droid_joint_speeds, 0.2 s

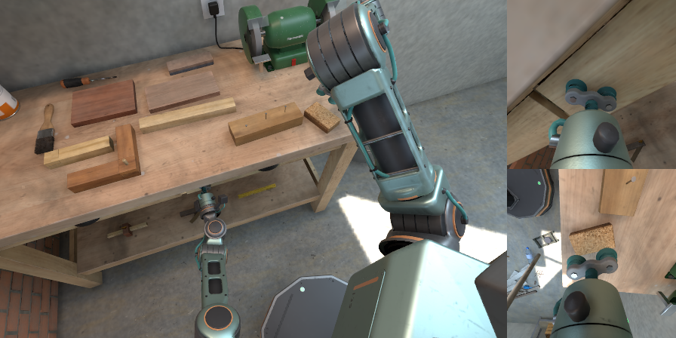R joints 136 6 -75 107 -55 -37 83, 360 -577 279, 1 0 -100, 93 -38 1, 40. L joints 62 -18 49 34 -37 20 45, 657 -241 47, 71 -70 1, -41 -43 -80, 0. Torso joints 601. Camera 274 62 892, 25 -44 -86, -89 -45 -3

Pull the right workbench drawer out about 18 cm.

[0.03, -0.06, -0.04, 0.08, 0.00, 0.01, -0.04, 0.00, 0.27, 0.40, -0.05, 1.03, -0.28, 0.47, -0.34, 1.00, 0.000]
